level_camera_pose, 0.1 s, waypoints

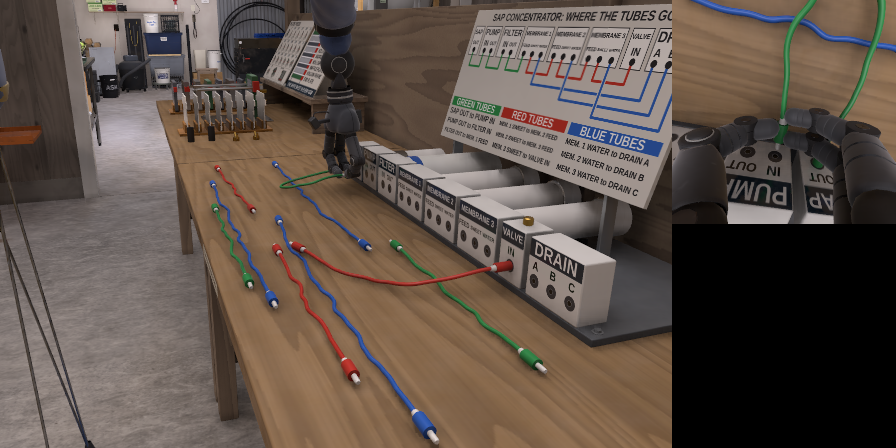R 24 353 1394, 8 100 3, -45 1 90, 5, tips 0 -17 159, 15 10 161, -15 10 161. Base. Camera 391, 0 32 95, 100 0 0
R506588598508600503455501590005t500500500i500500500m500500500 B500500500

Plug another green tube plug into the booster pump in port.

R506588598508600503456501590000t500513493i500489494m500489494 B500501500
